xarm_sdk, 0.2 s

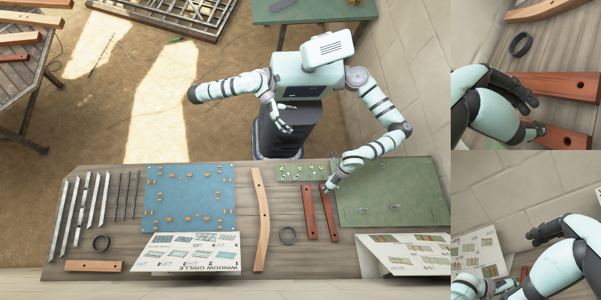R 376 -117 1271, 23 91 -35, 97 -25 -1, 81, tips 13 -10 103, 18 89 104, 3 90 105. L 566 86 949, 0 1 -100, -82 57 0, 17, tips 12 -25 105, 20 -54 105, 6 -54 105. Base. Camera 830 -328 2136, -36 -5 -93, -1 100 -5
right.set_servo_cartesian([375.7, -116.5, 1270.7, -178.9, -69.7, 74.5])
right.set_gripper_position(850)
right.move_thumb(12.6, -10.3, 103.3)
right.move_index(17.8, 89.0, 104.3)
right.move_middle(3.4, 89.6, 105.3)
left.set_servo_cartesian([566.2, 85.8, 949.1, 179.9, 0.4, -124.5])
left.set_gripper_position(178)
left.move_thumb(12.4, -24.6, 105.0)
left.move_index(20.5, -53.7, 105.5)
left.move_middle(5.5, -54.5, 105.1)
base.move(0.0, 0.0, 0.0)

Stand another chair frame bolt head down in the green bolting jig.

right.set_servo_cartesian([375.6, -117.0, 1270.7, -178.9, -69.8, 74.6])
left.set_servo_cartesian([537.4, 32.3, 946.5, 179.9, 0.3, -124.2])
left.set_gripper_position(182)
left.move_thumb(12.5, -24.8, 105.0)
left.move_index(20.4, -53.3, 105.5)
left.move_middle(5.5, -55.1, 105.1)
